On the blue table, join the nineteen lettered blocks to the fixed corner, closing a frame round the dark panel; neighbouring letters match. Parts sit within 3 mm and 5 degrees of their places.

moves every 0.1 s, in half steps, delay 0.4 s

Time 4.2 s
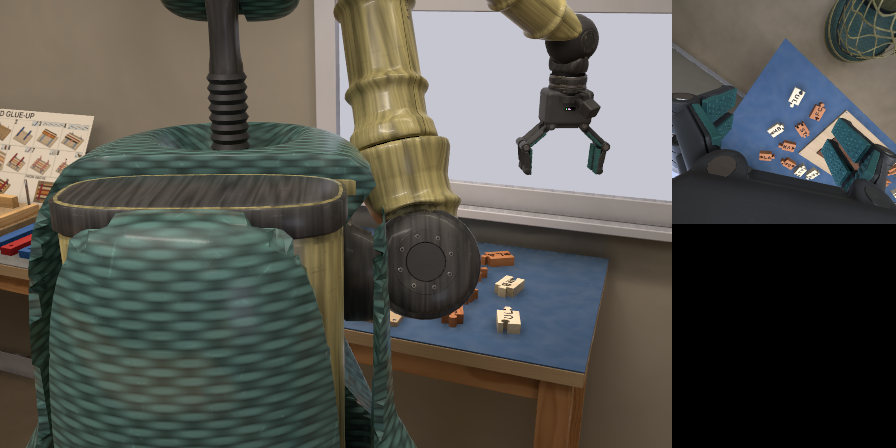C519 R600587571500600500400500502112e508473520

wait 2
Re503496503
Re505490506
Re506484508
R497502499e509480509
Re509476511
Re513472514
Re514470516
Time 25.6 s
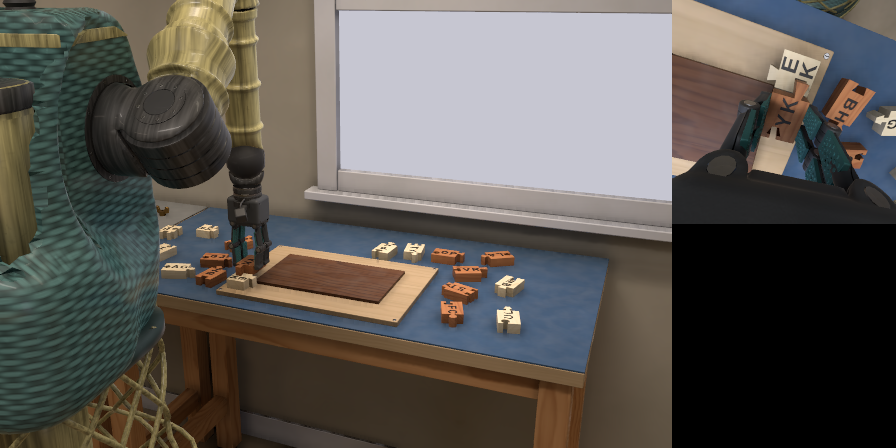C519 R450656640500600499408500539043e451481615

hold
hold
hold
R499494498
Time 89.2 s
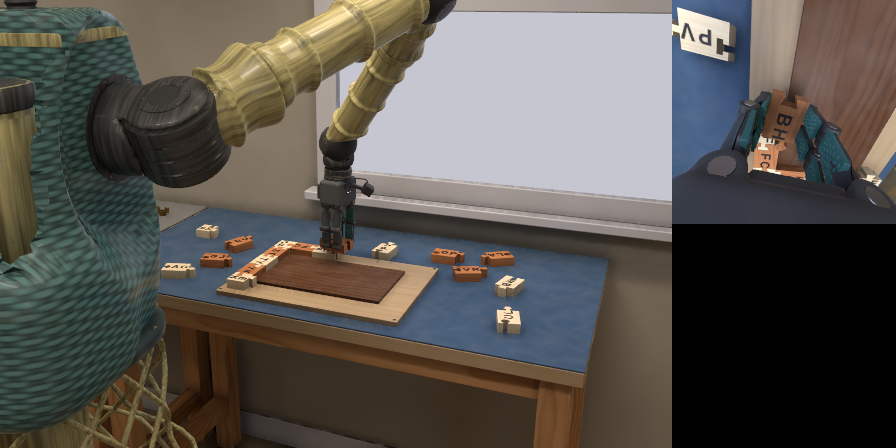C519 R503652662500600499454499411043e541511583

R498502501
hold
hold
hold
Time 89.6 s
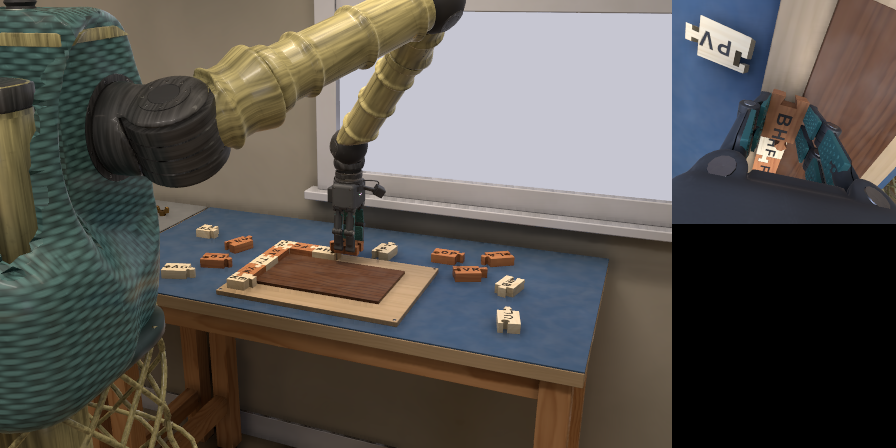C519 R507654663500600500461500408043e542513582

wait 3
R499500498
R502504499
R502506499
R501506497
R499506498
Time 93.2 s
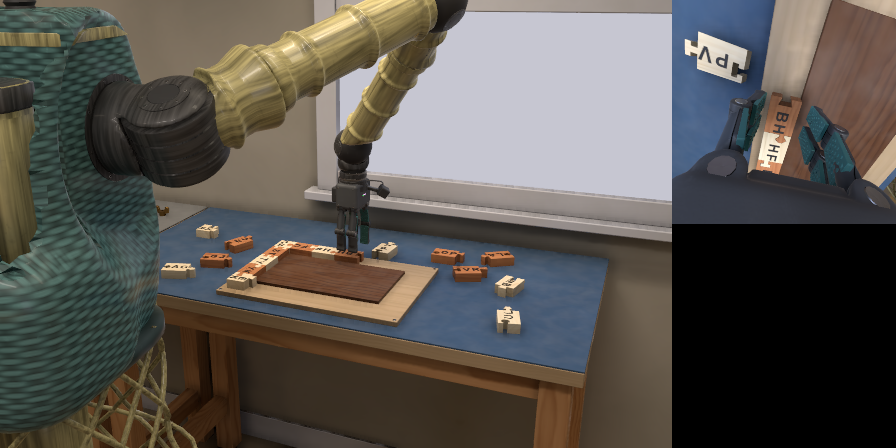C519 R512652661500600500451500413055e545511577

R604500453499562498500e528500446
R604498453499562498500e525498447
R603500451499562498500e522502451
R604500453499562498500e520502452
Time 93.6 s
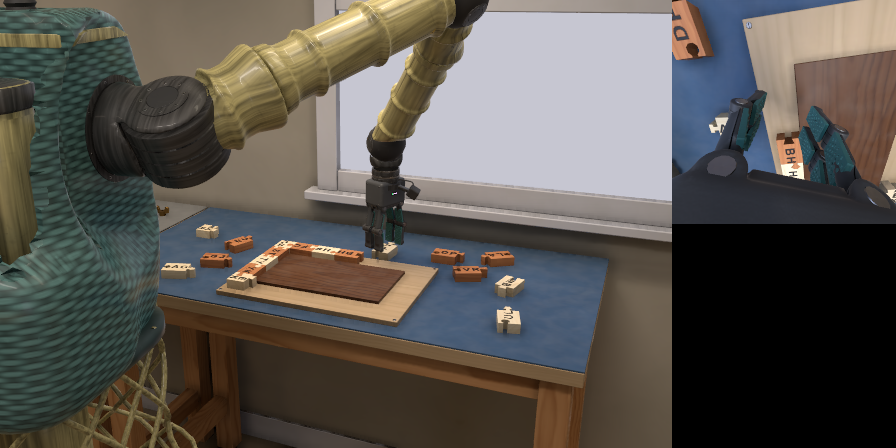C519 R533650652499600499419499442055e553510564

R604500453499562498500e518504457
R607500454499564498500e517506460
R602502454500562500500
R599506456500558500500
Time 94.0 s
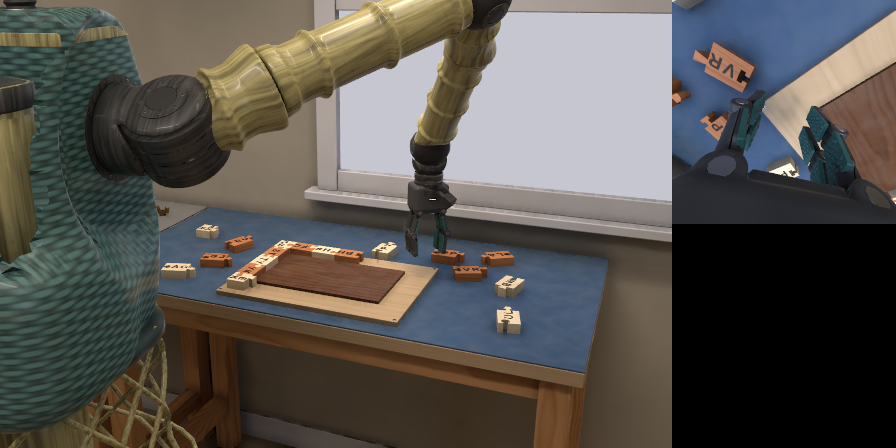C519 R556650641500600500401500485055e558510552

R588510462499552498500e513516479
R574518469499544498500
R551524477499532498500
R532528483499520498500
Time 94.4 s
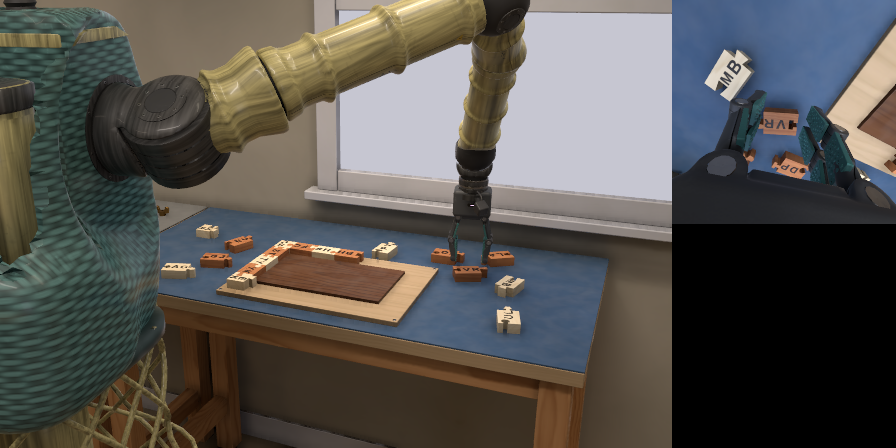C519 R579650632499600500405499532055e562512543

R516524493499510498500
R505514498
R497506499
hold
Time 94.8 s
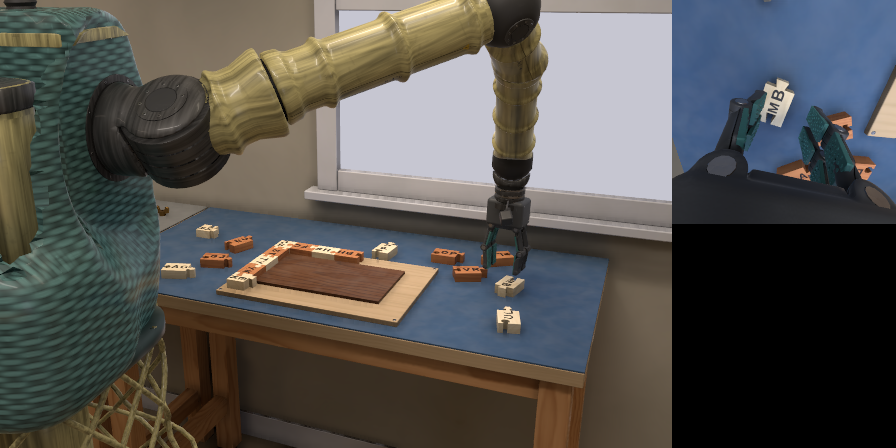C519 R594655625499600500419500558055e564517541

R498498501
hold
hold
hold
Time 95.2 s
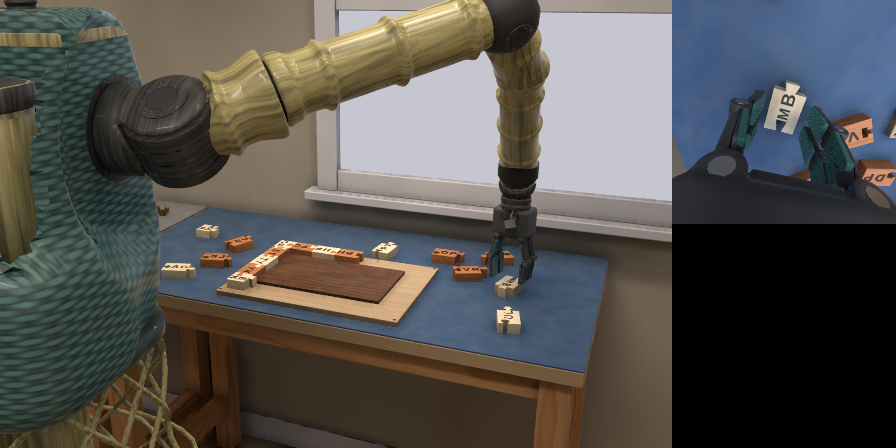C519 R595658625500600499420500560055e564518543

hold
hold
R497498499
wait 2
R498504501
R498512501
R499520498
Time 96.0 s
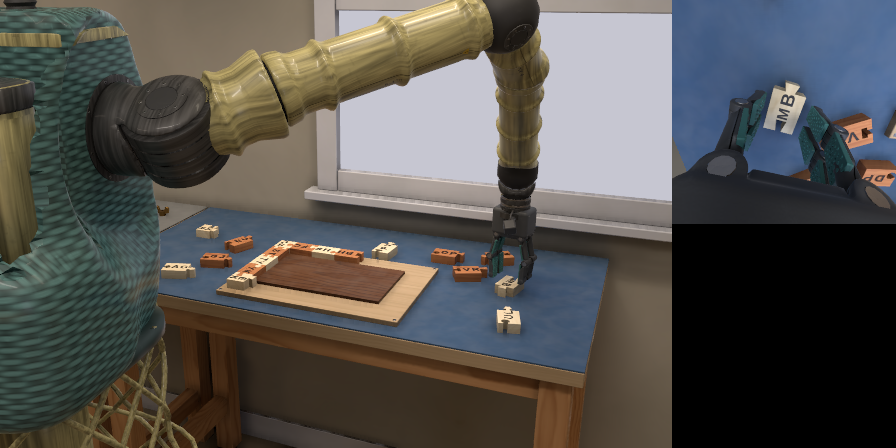C519 R595658625500600499420500560055e564518543

R500522500
R498516501
R498508501502500499460
R498500501502500499460
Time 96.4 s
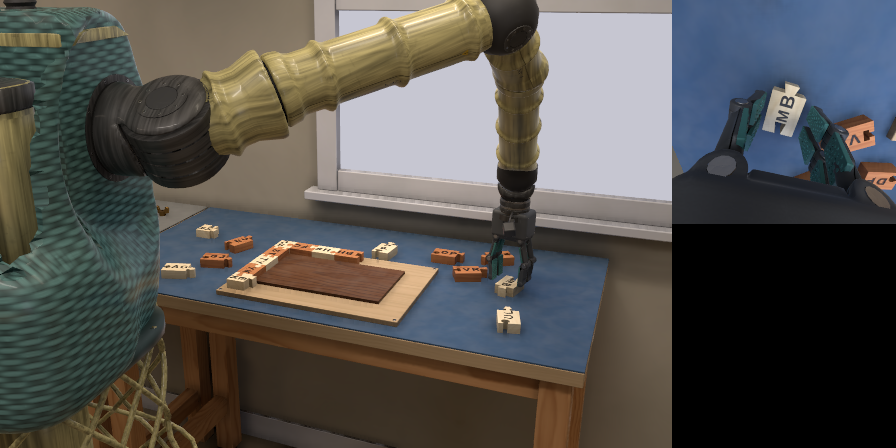C519 R595661625500600499420500560055e564519544

R499498498500500500460
R498498501500500500490
R498496501500500500490
R497482499500500500490
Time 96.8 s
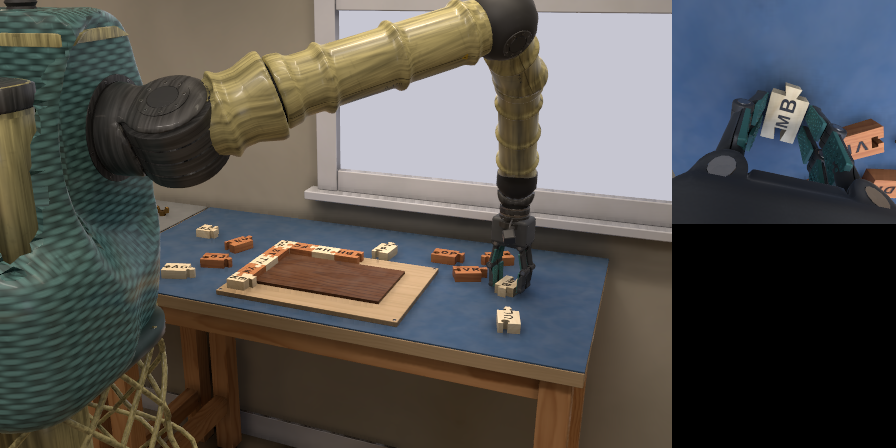C519 R595663625500600500420500560043e564521545

R496464500500502500500e500482485
R486454504499506498500e496472486
R474452510499512498500e488464499
R451460522500524500500
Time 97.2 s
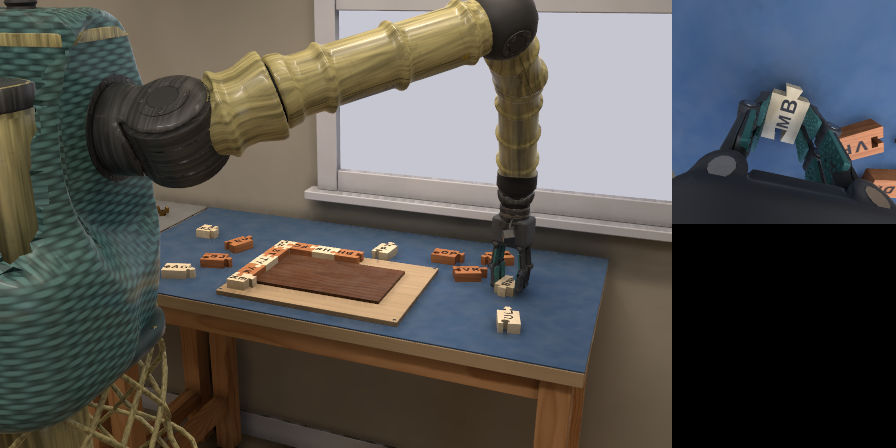C519 R595662625500600500420500560043e564520544

R427470533498536501500
R411480540498544501500
R400488545500550500500e453454571
R395494545500552500500e449458576
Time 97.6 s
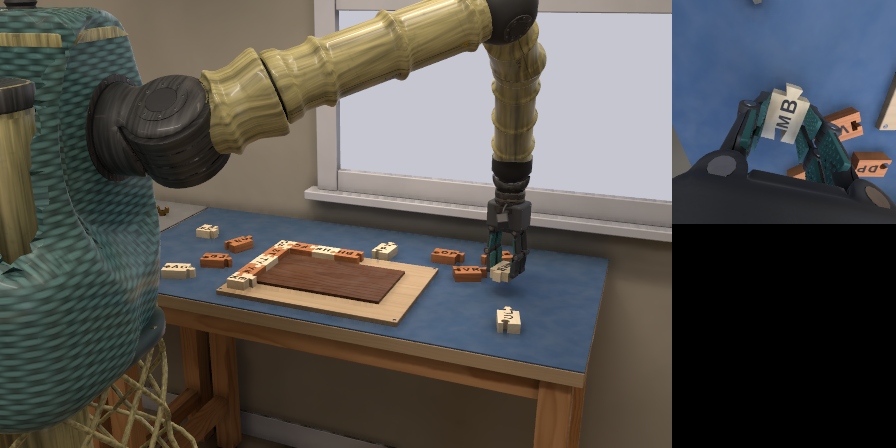C519 R589653627501600500427500568043e561512544

R393496546501552502500e441462583
R395498545501554502500e435464584
R393498546501554502500e428466585
R396496547500552500500e423470583
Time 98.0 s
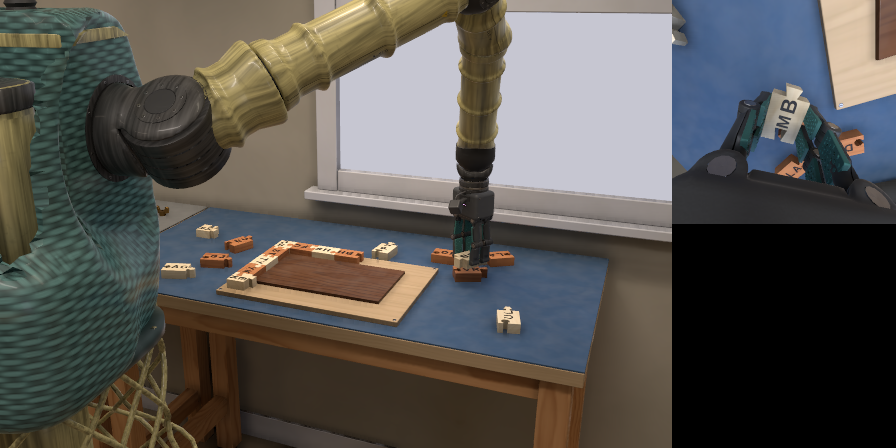C519 R569650636501600500456501590043e551501559

R398496546500552500500e420474580
R401498542501550502500
R407502542501546502500
R422506535501540502500
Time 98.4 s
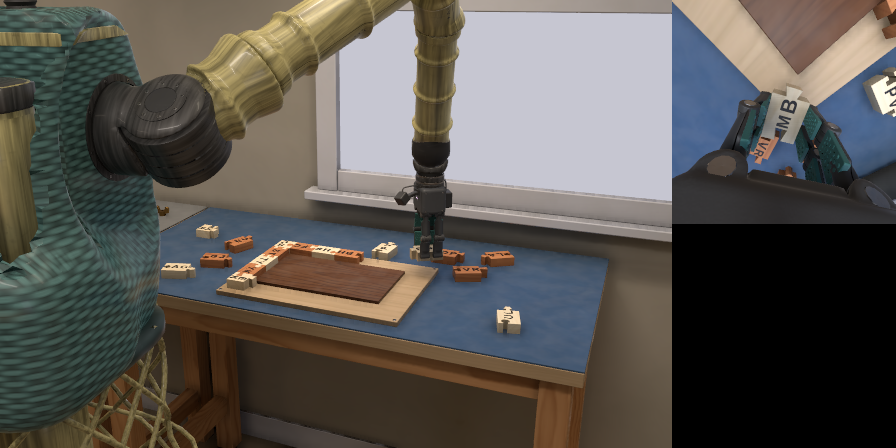C519 R546650646501600499494501600043e534493578

R437508526500532500500
R461510515500520500500
R478510510501510502500
R491508504501504502500
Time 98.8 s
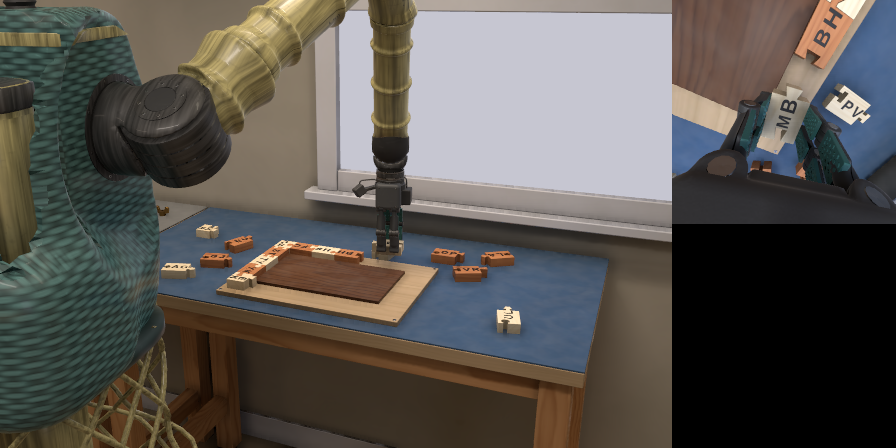C519 R526651655501600500529500596043e517490594

hold
R498502501
R498500501
hold
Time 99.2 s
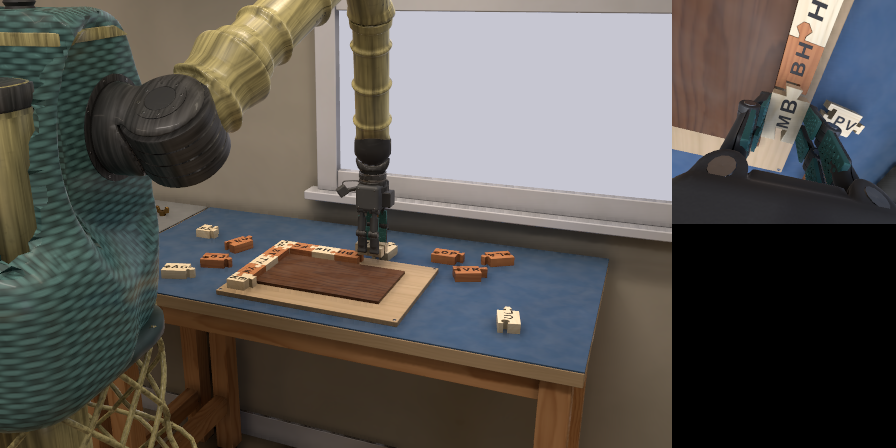C519 R520653657500600499539500592043e512491599

hold
hold
hold
hold
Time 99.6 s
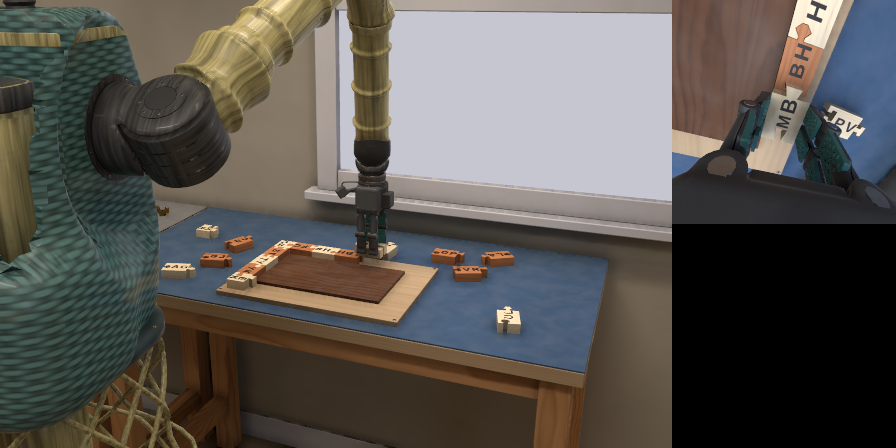C519 R520654657500600500539500592043e511491599

R499500498
R501506497
R502510499
R500508500
R497506499
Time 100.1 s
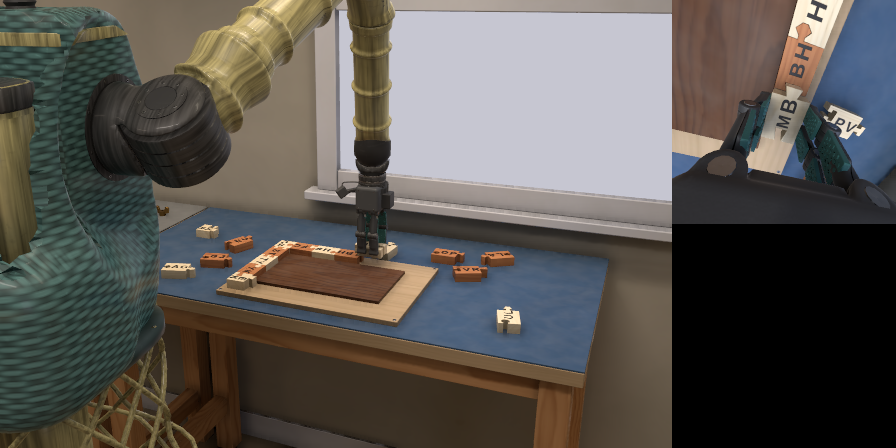C519 R520654657500600500539500592043e512491599

R498502501
R501502502
R500502500
R499506498
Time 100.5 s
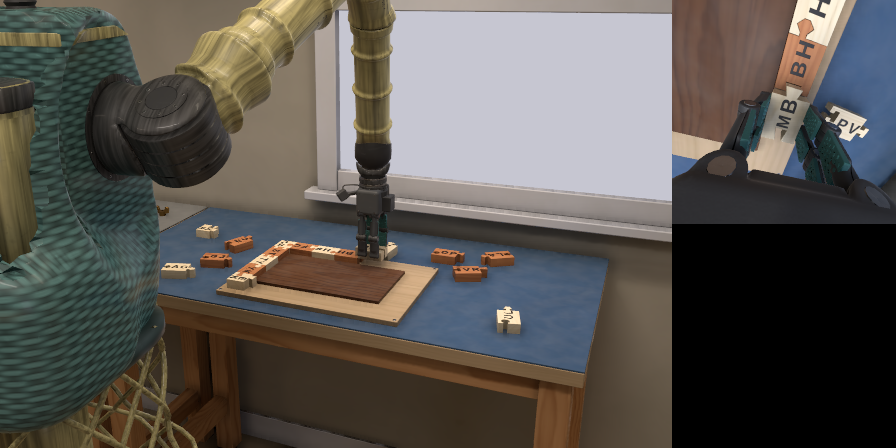C519 R520656657500600499539500592043e512492600

R498508501e503508503
R498510501e503510503
R500510500e502508504
R500510500e500508504
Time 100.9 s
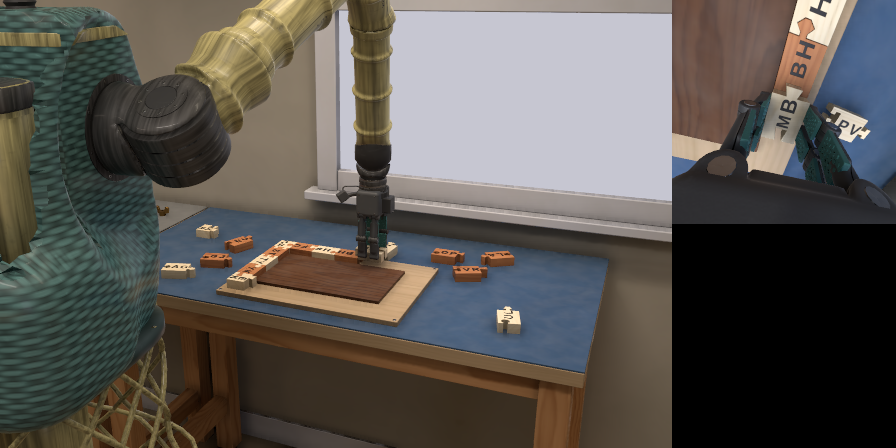C519 R520657657500600499539501592043e512493600

R500510500e500508504
R500510500e501510506
R500508500e502506504
Re501504502
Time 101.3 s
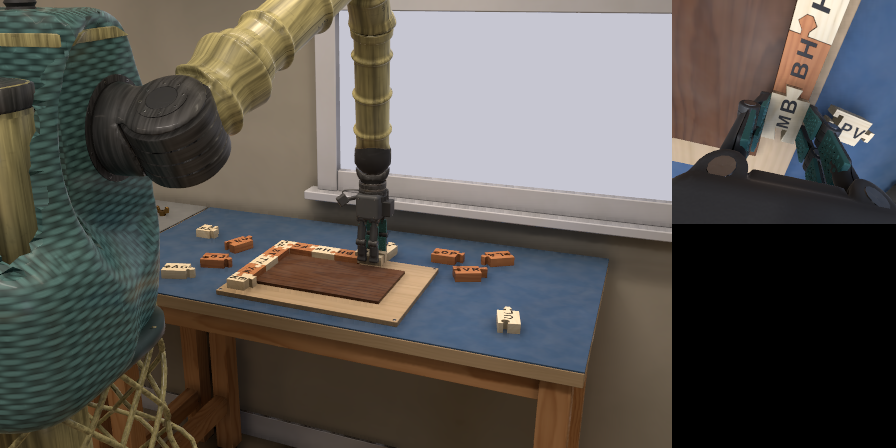C519 R520659657500600499539501592043e512495601

hold
hold
hold
R498500501500500500512
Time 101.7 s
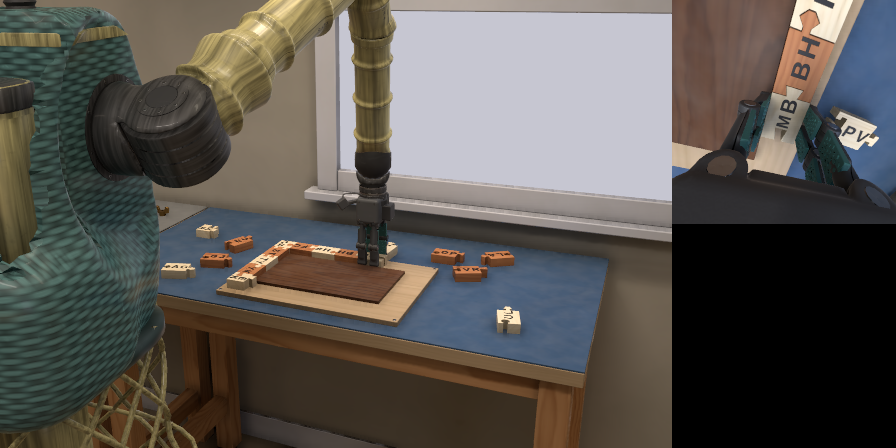C519 R520661657500600499539501592043e512496602

hold
hold
hold
R500490500
R500476500
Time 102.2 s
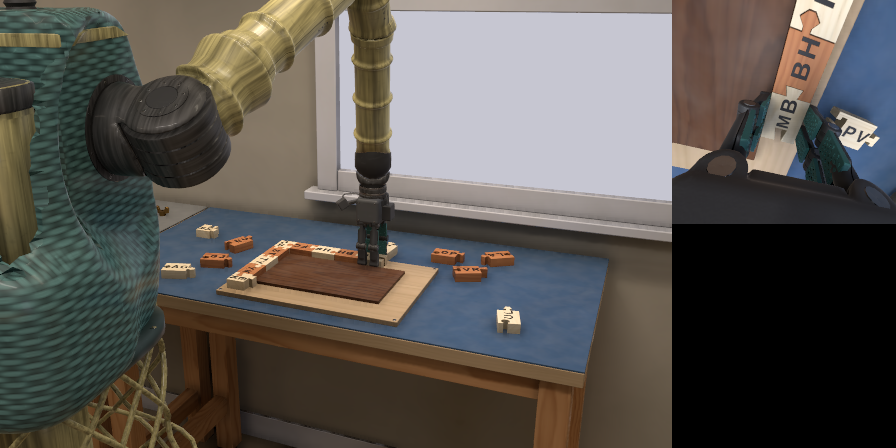C519 R520661657500600499539501592055e512496602

R493462499500498500500
R479454498500494500500
R459454501500488500500e478462490
R433466502499482498500e467466500
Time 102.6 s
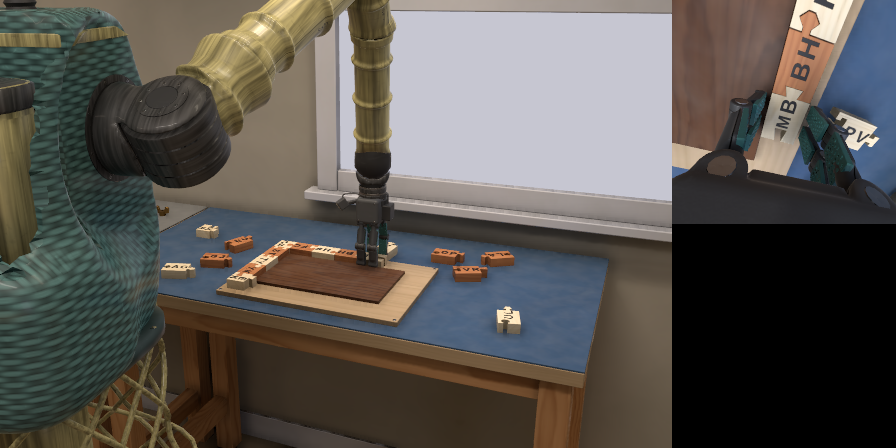C519 R520660657500600499539500592055e512494601

R412478504499476498500e453474512
R394488504498472501500
R386492505498470501500
R383496504500468500500
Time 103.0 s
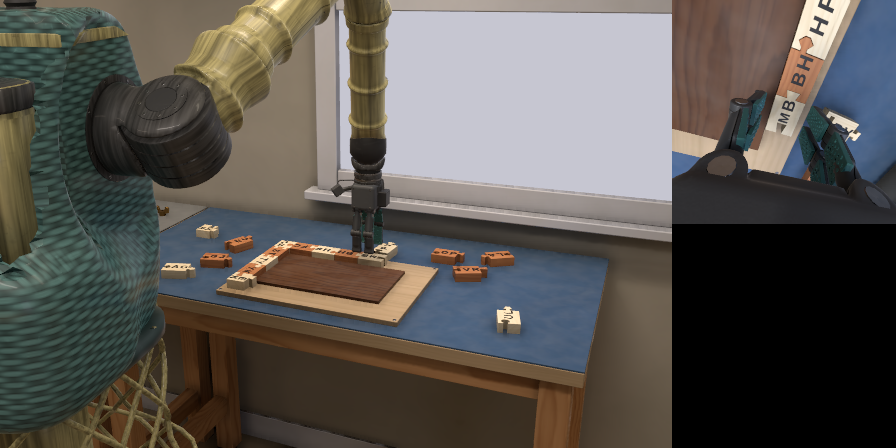C519 R514650657500600500533500594055e507487599

R383498504500468500500e437490526
R385500503499470503500
R386500505499470503500
R385500503500468500500
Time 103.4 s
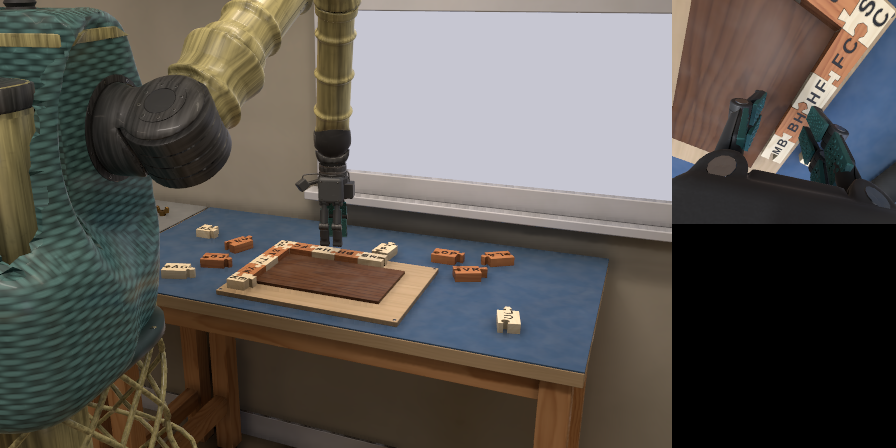C519 R491648658501600499512501599055e492482605

R383498504500468500500
R382498505501468502500e440502518
R385500503501468502500e444504516
R387500502501468502500
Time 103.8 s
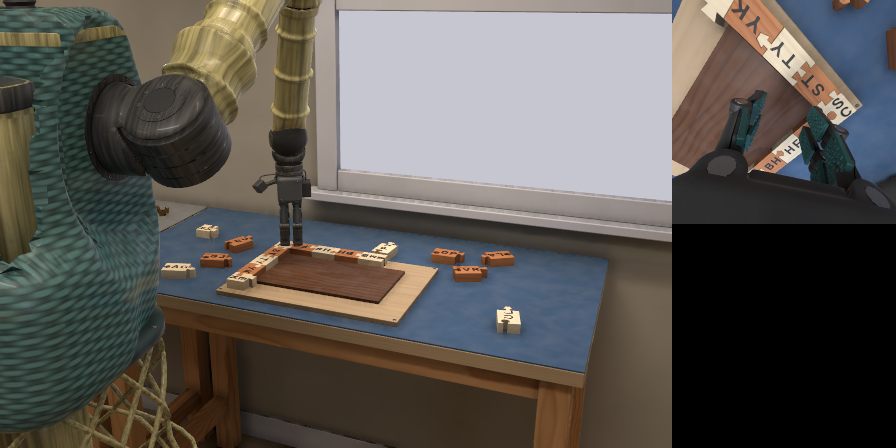C519 R466648659501600499488501599055e477481610

R385498503500468500500
R384498506500468500500
R386500505499470503500e447512513
R386500505499470503500e451516513
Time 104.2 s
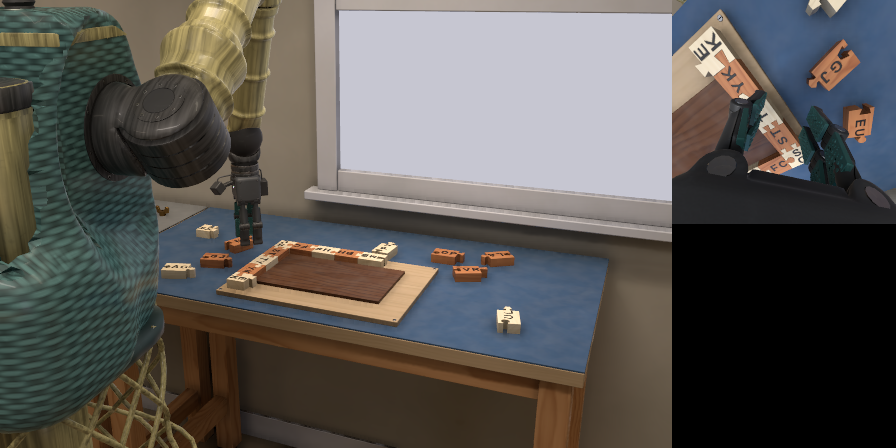C519 R441648659501600500465501594055e462481614

R387500502501468502500e448516512
R385498503500468500500e446516511
R385498503500468500500e446520511
R386500505501468502500e451524513
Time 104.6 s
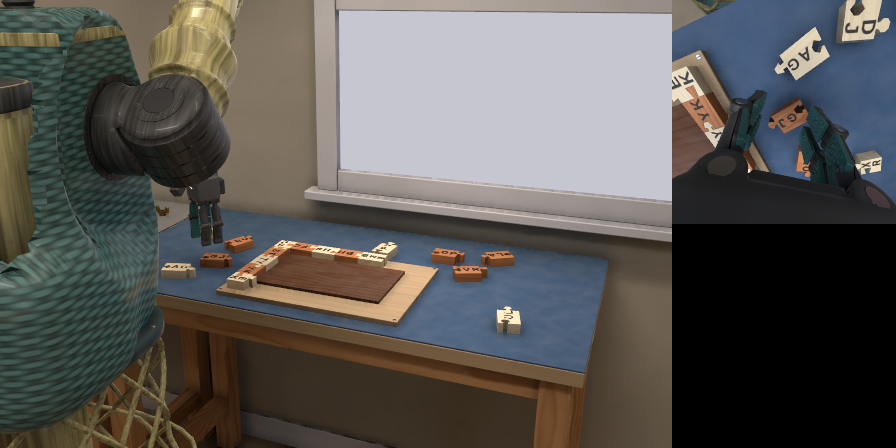C519 R416648660501600499444501583055e448483617

R390504503501470502500e477538521
R394510504501472502500e503558531
R408518504501474502500e516570536
R425528503501478502500e517576538
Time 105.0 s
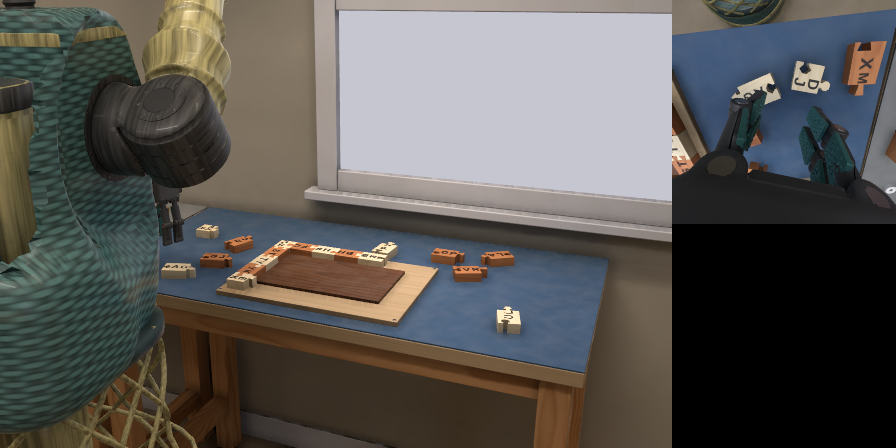C519 R391648661501600499425501566055e436487619

R445536500500486500500e516574535
R465540500500490500500e515568528
R483532501e515552519
R493518499e518534512
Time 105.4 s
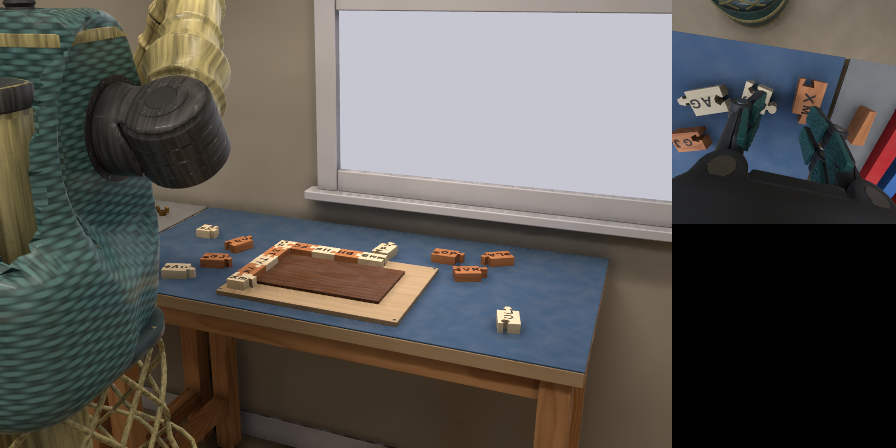C519 R369651661501600499413501549055e438502627

R500508500e516518506
hold
hold
hold
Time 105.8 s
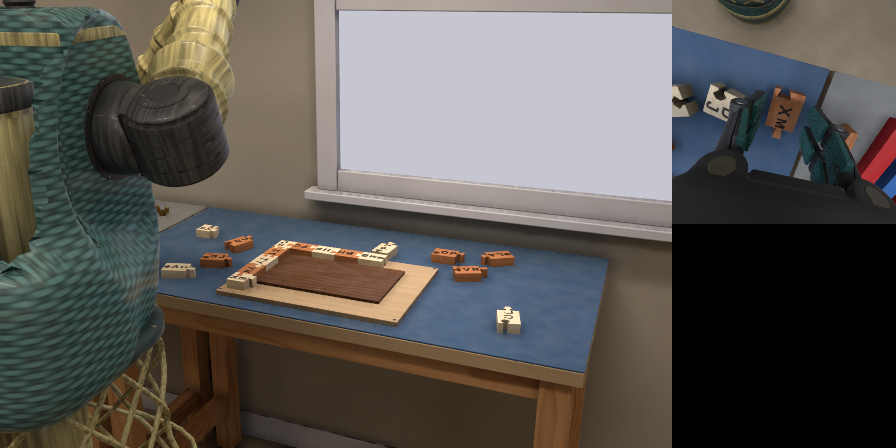C519 R362658661501600499410501544055e441513631

hold
hold
R502500499
hold
hold
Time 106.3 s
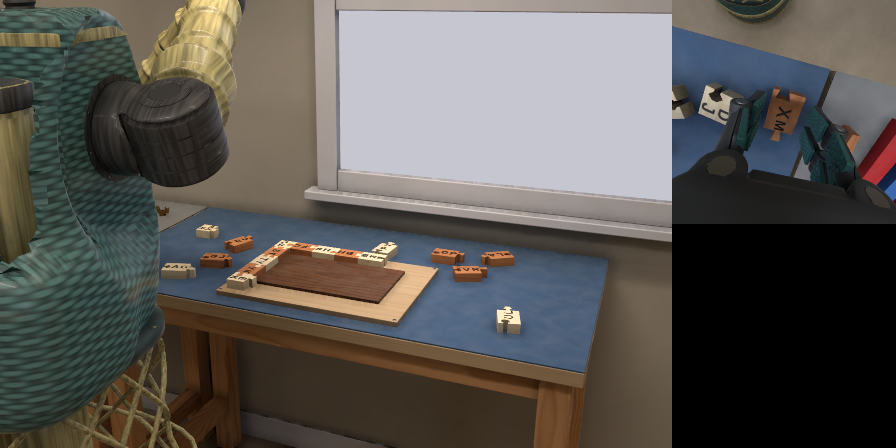C519 R362659661500600499410501544055e442514632

hold
R500508500
R500516500
R500522500
R500524500e510528508
R500518500e522532510
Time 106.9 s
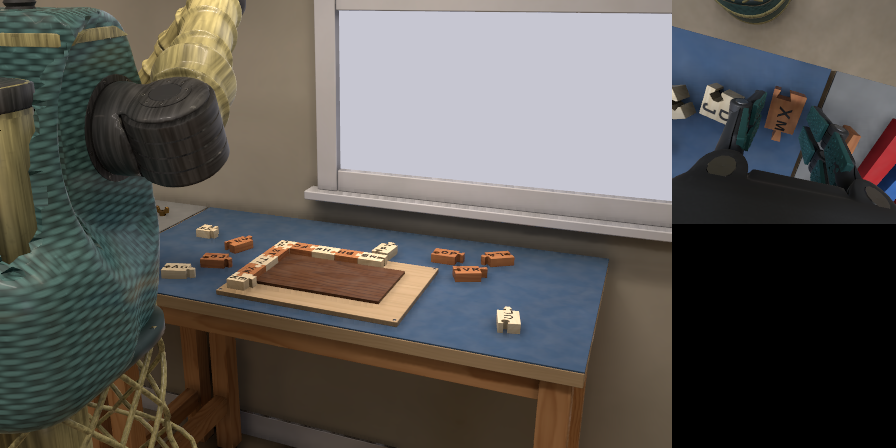C519 R363659661500600499410501544055e442515632

R502510499500500500460e520524506
R502502499500500500460e510510502
R499500498500500500460e503504501
R497500499500500500490
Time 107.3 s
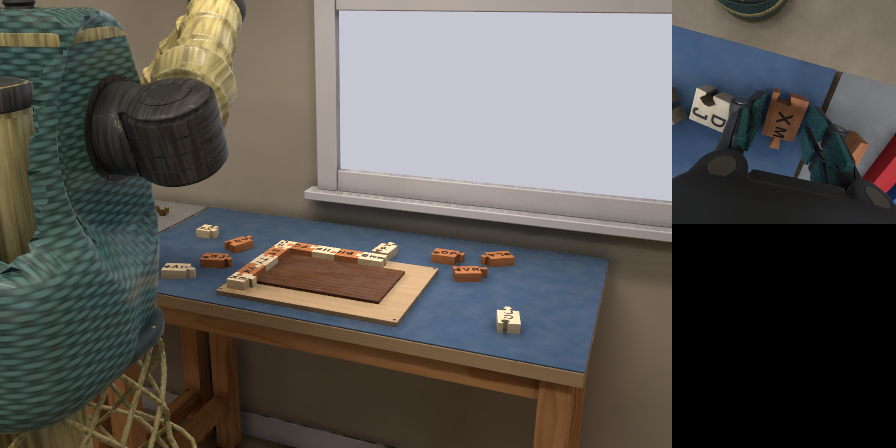C519 R363664661500600499410501544055e443520633

R499498498500500500490
R500484500500500500490
R502466499
R513450499500496500500e526468490
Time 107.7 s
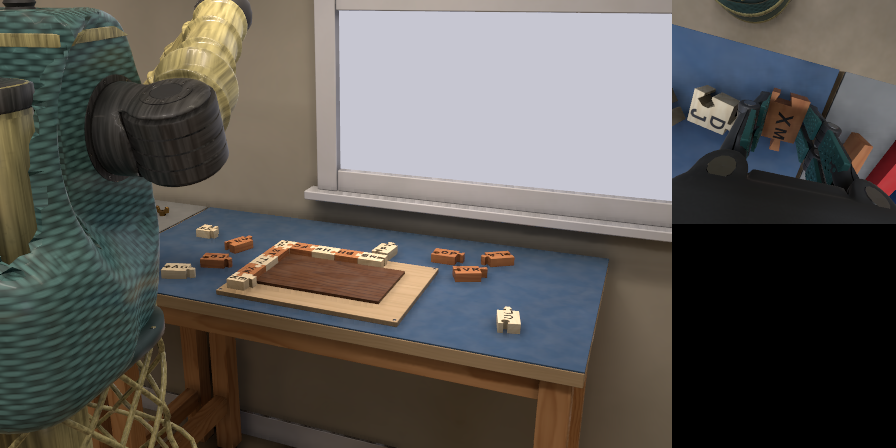C519 R363664661500600499410501544043e444521634

R528442498500492500500e543462487
R553452496500486500500e561466486
R576466494500480500500e576472483
R598480493498474501500e592480481
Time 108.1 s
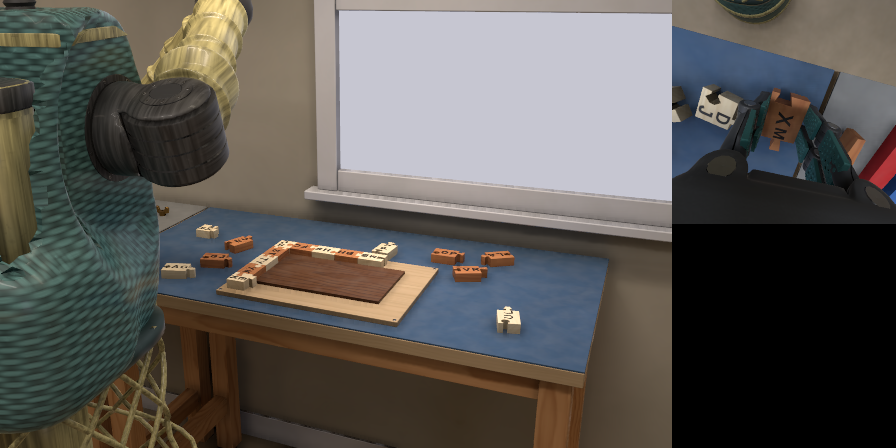C519 R364658661500600500410501543043e447516632

R610488492498470501500e598484478
R615494492499468498500e600490475
R617498491499468498500e599494471
R615500492499470498500e595496468
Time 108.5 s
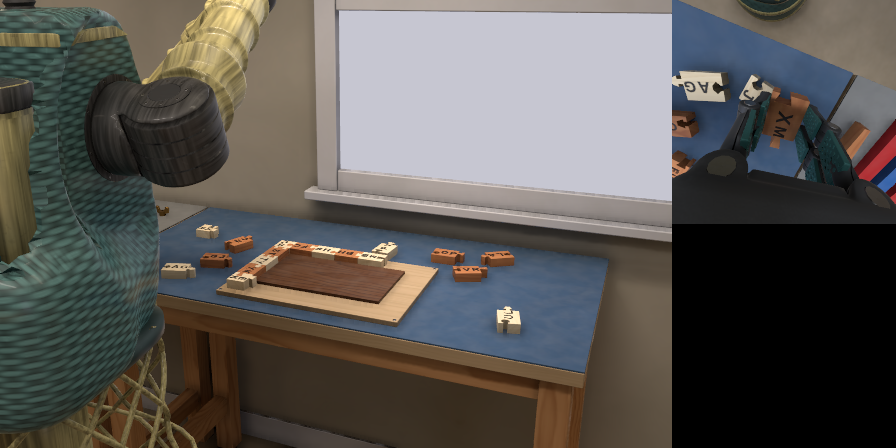C519 R379650660500600500404500529043e463510629

R615500492500470500500e596498464
R614502490499468498500e592498461
R614500490499468498500e592502456
R615500492499470498500e592502452
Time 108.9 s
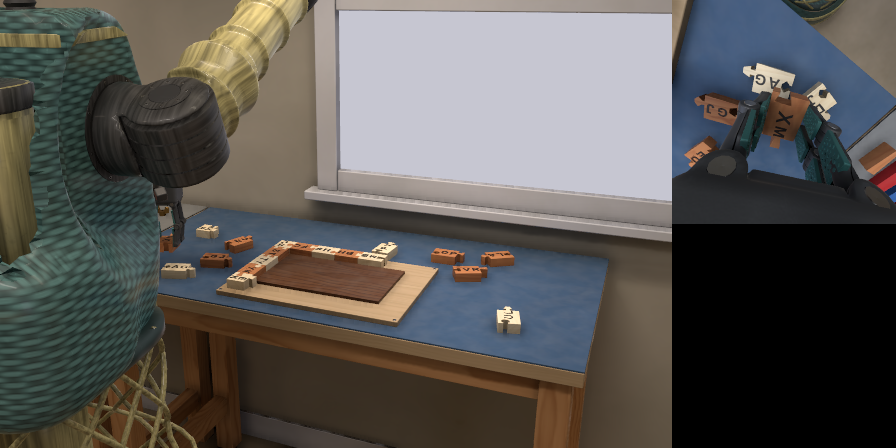C519 R405649659500600500400500506043e485508622

R615500492500470500500e591506448
R615500492500468500500e585504444
R615500492499468498500e583506441
R613498493499470498500e579510441
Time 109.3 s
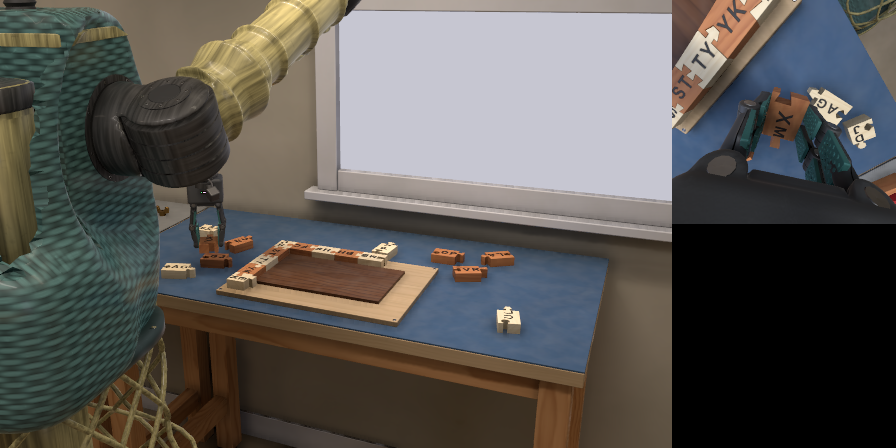C519 R430649657500600500402500482043e506508613

R612500491500470500500e575508438
R615500492500468500500e573510434
R615500492501468497500e570512431
R613500493501470497500e564514432
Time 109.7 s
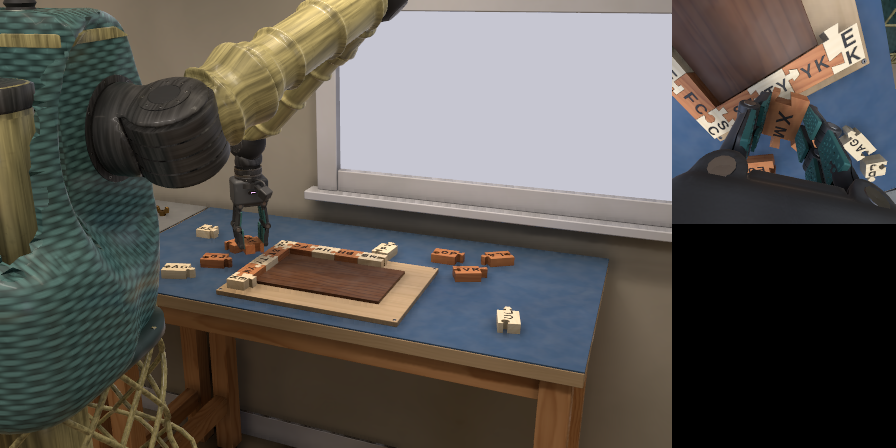C519 R455649656500600499409500459043e524510600

R614500490499470498500e559514432
R614500490500468500500e556516433
R613500493500468500500e553518432
R613500493499470498500e547520435
